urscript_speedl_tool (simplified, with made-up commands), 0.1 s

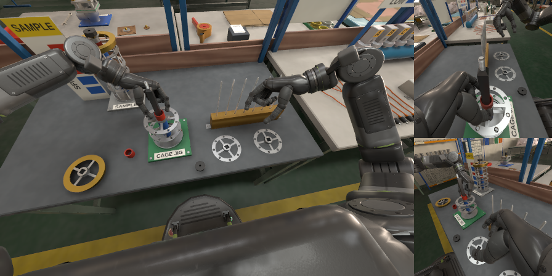R 158 317 269, -47 75 -47, -69 2 72, 36, tips 15 12 125, 15 82 125, 6 43 74, -10 40 66, -22 39 60. L -156 369 313, 27 86 -42, -84 0 -54, 28, tips 15 -16 124, 15 -75 126, 7 -44 67, -10 -42 58, -22 -40 52. Base. Head -11 53. Camera 539, 2 87 49, 100 -2 0

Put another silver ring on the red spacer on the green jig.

right: speedl(in_tool([-0.178, -0.113, 0.098, 0.08, -0.10, -0.15]), a=5)
right: rq_move(159)
right: set_thumb([0.000, 0.000, 0.000])
right: set_index([0.000, 0.000, 0.000])
right: set_middle([0.000, 0.000, 0.000])
right: set_ring([0.000, 0.000, 0.000])
right: set_little([0.000, 0.000, 0.000])
left: speedl(in_tool([-0.012, 0.001, -0.095, 0.00, 0.00, 0.00]), a=5)
left: rq_move(179)
left: set_thumb([0.000, 0.000, 0.000])
left: set_index([0.000, 0.000, 0.000])
left: set_middle([0.000, -0.010, 0.008])
left: set_ring([0.001, 0.002, -0.009])
left: set_little([0.001, 0.001, -0.010])
set_base([0.000, 0.000, 0.00])
set_head([0.00, 0.00])
